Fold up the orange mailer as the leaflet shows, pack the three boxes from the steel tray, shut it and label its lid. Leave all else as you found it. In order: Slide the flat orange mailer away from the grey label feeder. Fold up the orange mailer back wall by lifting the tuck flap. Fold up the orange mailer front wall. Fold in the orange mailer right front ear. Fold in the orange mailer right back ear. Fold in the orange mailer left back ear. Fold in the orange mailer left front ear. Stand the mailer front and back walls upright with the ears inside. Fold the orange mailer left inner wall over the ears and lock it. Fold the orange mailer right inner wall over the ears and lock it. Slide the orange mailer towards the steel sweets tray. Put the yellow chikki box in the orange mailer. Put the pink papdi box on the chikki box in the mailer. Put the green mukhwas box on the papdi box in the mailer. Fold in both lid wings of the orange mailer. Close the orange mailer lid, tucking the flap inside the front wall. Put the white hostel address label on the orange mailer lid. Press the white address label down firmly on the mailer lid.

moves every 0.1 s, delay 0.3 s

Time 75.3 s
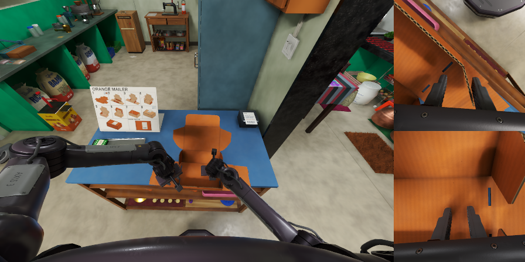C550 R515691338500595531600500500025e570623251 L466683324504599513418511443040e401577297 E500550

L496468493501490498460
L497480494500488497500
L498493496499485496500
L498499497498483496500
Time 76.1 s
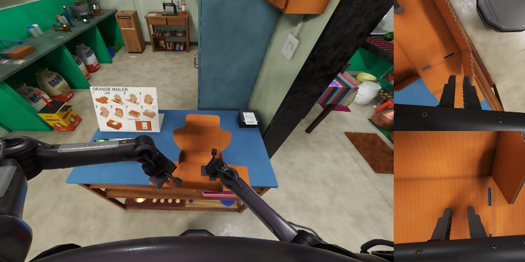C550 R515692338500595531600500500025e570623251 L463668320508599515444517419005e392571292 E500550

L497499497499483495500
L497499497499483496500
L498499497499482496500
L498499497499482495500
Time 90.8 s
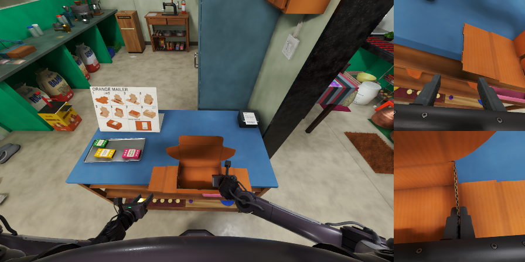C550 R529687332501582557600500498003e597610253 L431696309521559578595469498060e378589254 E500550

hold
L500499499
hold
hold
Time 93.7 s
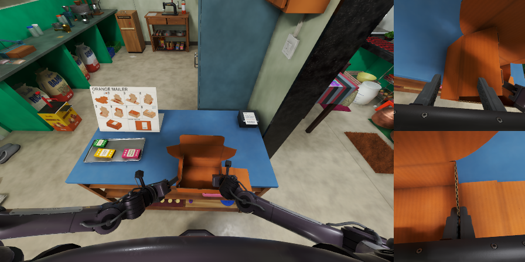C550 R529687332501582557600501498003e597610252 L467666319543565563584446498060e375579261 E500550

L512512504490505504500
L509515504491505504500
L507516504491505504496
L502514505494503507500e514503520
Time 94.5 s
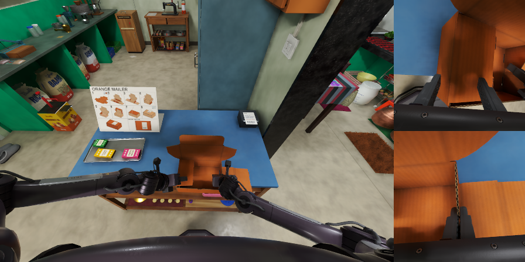C550 R529687332502582557600500497003e597610252 L476675322543583537589455498061e382580275 E500550

L500512513502499512500
L501512514503499512500
L501512514503499512493
L500511514503499511500
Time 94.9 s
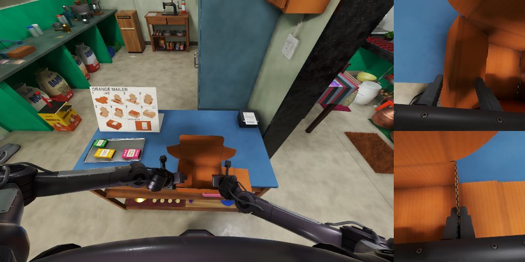C550 R529687332502582557600500497003e597610252 L476680326529588538595469498053e388583281 E500550

L499509515503499511500e522506514
L499508515504500511500e523505514
L500506515504500510500
L500504513505500506500
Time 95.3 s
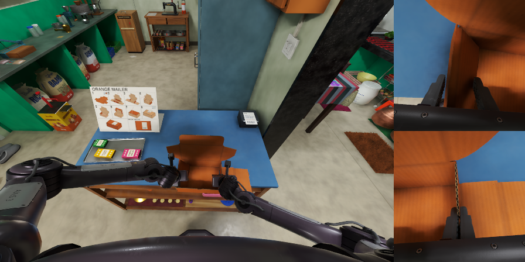C550 R528687332502582557600500497003e597610252 L476685332513590541599486498046e397588287 E500550

L499500511506499502480
L495499506504499500500
L492498501502500500460
L491498500501500500460
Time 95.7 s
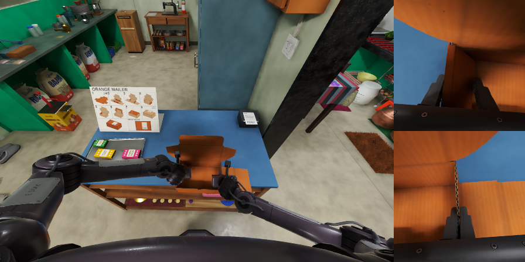C550 R528687332501582557600500498003e596610252 L476688339501588547600500498046e405590291 E500550

L492497500500500500467
hold
L497500499
hold
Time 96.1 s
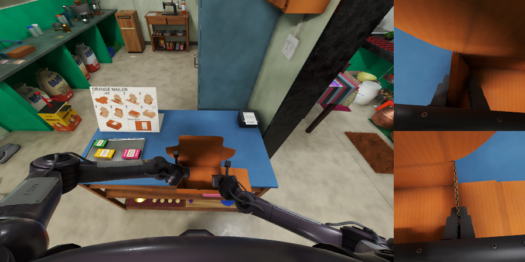C550 R528687332501582557600501498003e597610252 L474687340502587550600499498026e404589291 E500550

hold
hold
hold
L499505499500500502506
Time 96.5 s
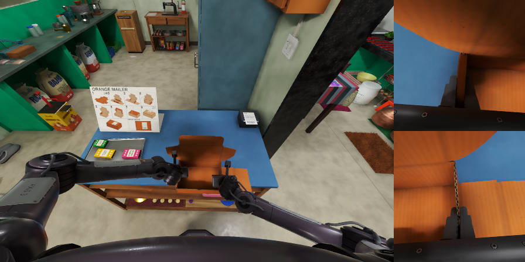C550 R528687332501582557600500498003e597610252 L472687340501587550600500498009e403588291 E500550

L499510499500500504500
L498515499500500505500
L497520499500499506500
L497525499500499506500e518510505
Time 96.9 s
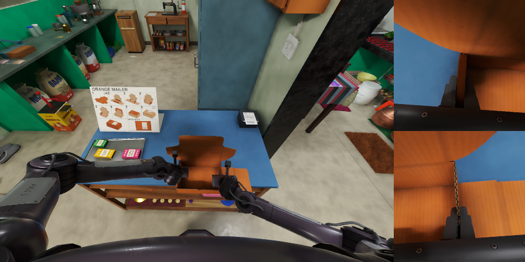C550 R529687332501582557600500498003e597610252 L473687341501587550600501498009e403589291 E500550

L497529499500499507506
L497523499
R501501501500500500500 L501501501500500500506
hold
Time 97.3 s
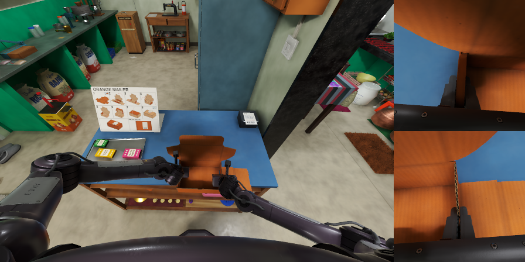C550 R529687333501582557600500498003e597610254 L473690342500586551600502497010e405589293 E500550

R501501501
hold
hold
R500501499500500500528 L498498498503499501490
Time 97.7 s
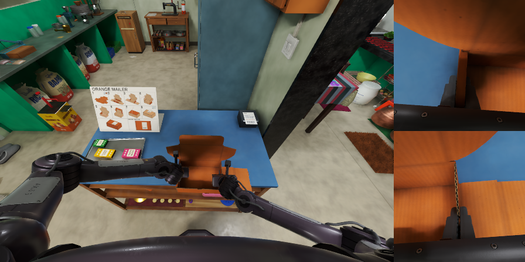C550 R529687332502582557600500497003e597610252 L473690341500588548600502496010e405589292 E500550

L497496497503498500500
L497496498
R500498498499500500540
R500482491499500499540
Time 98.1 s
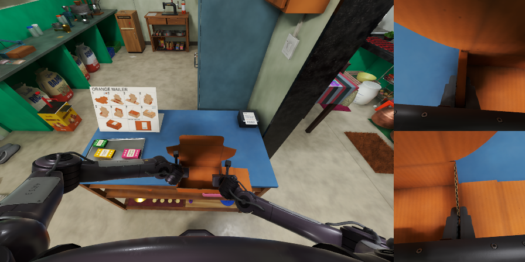C550 R529687332501582558600500497003e597610252 L473690341500587549600502497010e405589292 E500550

R499463486500500500540 L500499499501500500500
R504460481501500501529
R512467480503500502500
R523479478506500504500
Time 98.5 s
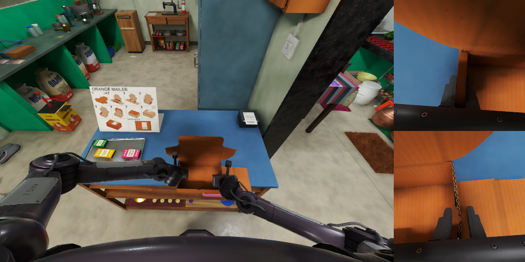C550 R529683331501582557600500498031e598609251 L472689340500586551600502498009e404589291 E500550

R532491477508500507500
R536503477509501508500e528464484
R536512478509501508500
R536519481508501507500
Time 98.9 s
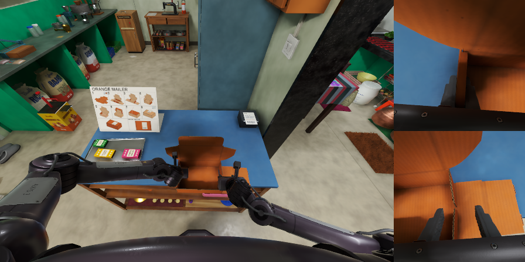C550 R534670322498579561600504498058e609599247 L472689340500586551600501498009e404589291 E500550

R534524482507501507500
R533526482507502508500
R533526482507502508500
R530528484506501507500
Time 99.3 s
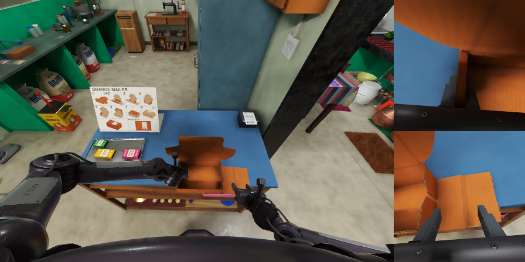C550 R550674313490570570599516498060e619586240 L472689341500586551600502498009e403589291 E500550

R525532488505501505500
R514538495503501503500
R505540503
R501532518
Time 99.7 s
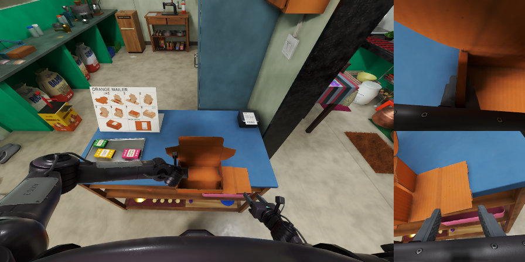C550 R564686306483561577596528498060e619585236 L472689341500586551600501498009e403589291 E500550

R501520529500500500500e487518514
R501509521
R500502506
hold
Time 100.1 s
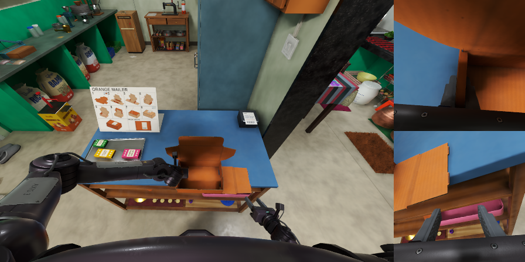C550 R568702309482558579595531499060e612596236 L472689341500586551600501498009e403589291 E500550

hold
R499499499
hold
R498499500
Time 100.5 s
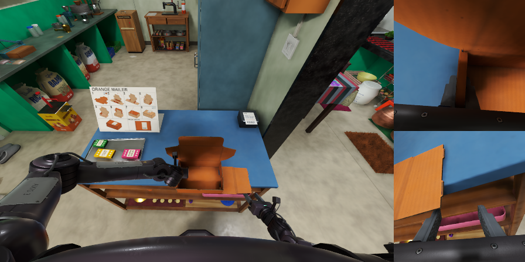C550 R569705314482559579595531499060e610598238 L472689340500586551600502498009e403589291 E500550

R497499500 L498499500
hold
L498499499
hold
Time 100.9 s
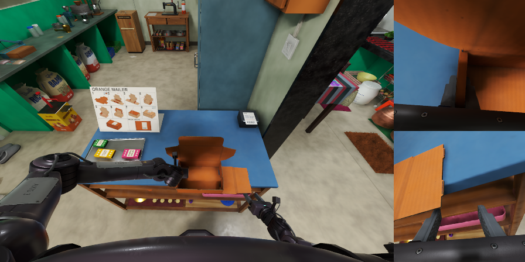C550 R569705314482559579595531498060e610598238 L472689340500586551600501498009e403589291 E500550

L499500499
R500493500
R502475501500500502500
R502458501500500505500
R497452501500500506500
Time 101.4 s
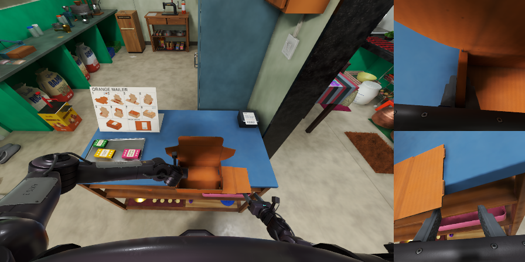C550 R568705314482559579595531498060e610598238 L471689341500586551600501498009e403589291 E500550

R489454501500500505500
R481457502500499505500
R474462501499499505500
R467467501498499506500
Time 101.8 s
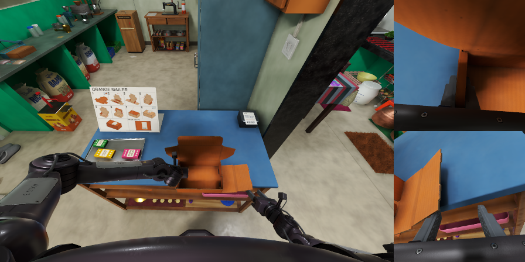C550 R568690315479558579593536498060e618587238 L471689341500586551600501499009e403589291 E500550

R463471502498499506500
R463477502498499506500
R462484501498498506500
R460490501497498506500e494514507
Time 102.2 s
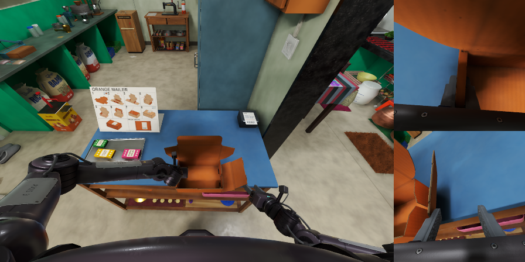C550 R558673315473558577590543498060e622578239 L471689341500586551600501499009e403589291 E500550

R462494501495497505500
R471498502493495504500
R481502501491494502500
R486503502491494501500
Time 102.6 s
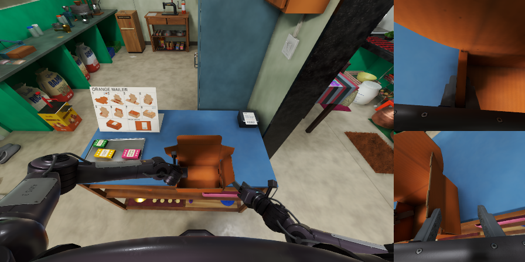C550 R542666316468558575586550498060e621582240 L471689341500587549600500499009e403589291 E500550

R486504502491494501500
R485506502490494499500
R485508503490494498500
R486511504491495497500
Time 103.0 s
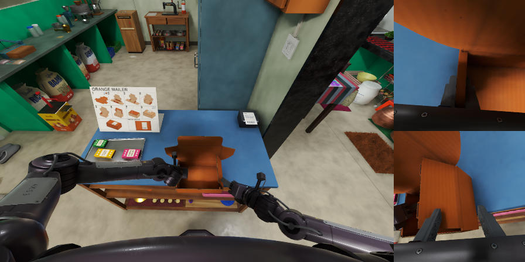C550 R532666317460565564585553499060e620583244 L471689341500586551600501499009e403589291 E500550

R489513505491495496500
R492515504490495497500
R495515504491496496496
R498513506495498493500
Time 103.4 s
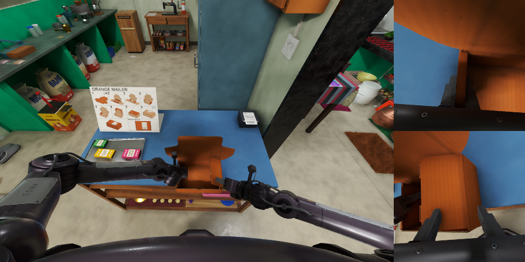C550 R526670319457575551586551499060e618587249 L471689341499586551600502499009e403589291 E500550

R501512507498499490500
R502511507499500489500
R501510508500501489500
R500511511501501488496
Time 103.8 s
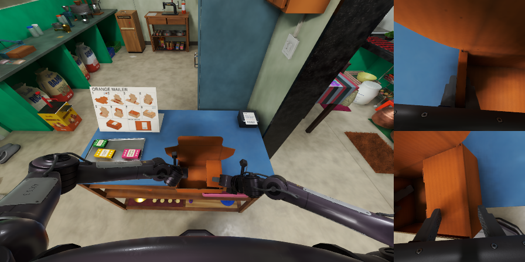C550 R524675321459583539589545499060e613592255 L471689340499586551600502499009e403589291 E500550

R500512513502501488500
R501512514502501488500
R501512513502500488494
R501510515503500489500
